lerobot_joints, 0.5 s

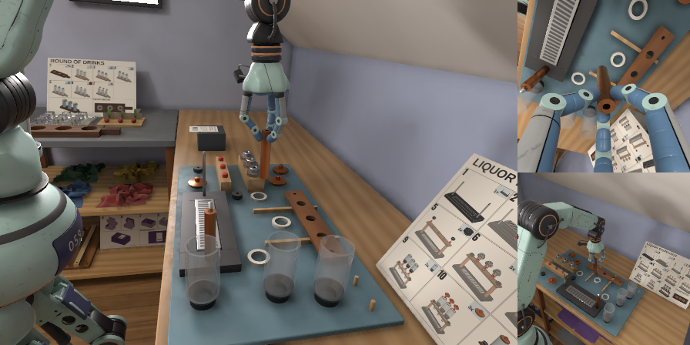R joints 0 15 98 -2 56 1, 488 -11 251, 7 -3 -100, 100 0 7, 15, tips 0 -14 146, 15 9 146, -13 7 146. Torso joints 284. Base. Camera 328 -634 449, 21 89 -41, 98 -20 7
{"j1.pos": 0.5, "j2.pos": 14.9, "j3.pos": 98.0, "j4.pos": -1.9, "j5.pos": 56.0, "j6.pos": 0.7, "grip.pos": 10, "thumb_x.pos": 0.0, "thumb_y.pos": -13.5, "thumb_z.pos": 146.0, "index_x.pos": 14.6, "index_y.pos": 8.9, "index_z.pos": 146.3, "middle_x.pos": -13.4, "middle_y.pos": 7.0, "middle_z.pos": 146.0, "t1.pos": 284.3, "forward.pos": 0.0, "left.pos": 0.0, "turn_left.pos": 0.0}

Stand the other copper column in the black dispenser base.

{"j1.pos": -14.1, "j2.pos": 1.5, "j3.pos": 111.8, "j4.pos": -4.7, "j5.pos": 56.3, "j6.pos": 16.6, "grip.pos": 0, "thumb_x.pos": 0.0, "thumb_y.pos": 0.4, "thumb_z.pos": 138.3, "index_x.pos": -4.9, "index_y.pos": -3.1, "index_z.pos": 133.9, "middle_x.pos": 6.4, "middle_y.pos": -1.8, "middle_z.pos": 134.0, "t1.pos": 284.3, "forward.pos": -0.1, "left.pos": 0.0, "turn_left.pos": 0.0}
